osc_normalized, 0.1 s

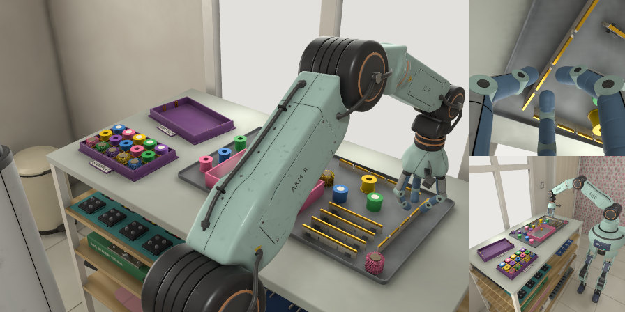R -50 -631 62, 1 0 -100, 100 -3 1, 22, tips 0 -19 147, 17 10 146, -17 10 146. Base. Camera -365 308 737, 58 -63 -52, -75 -67 -2

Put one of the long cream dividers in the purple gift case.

[0.003, 0.009, 0.000, 0.000, 0.000, 0.000, 0.68, 0.000, 0.000, 0.000, 0.000, 0.000, 0.000, 0.000, 0.000, 0.000, 0.000, 0.000, 0.000]
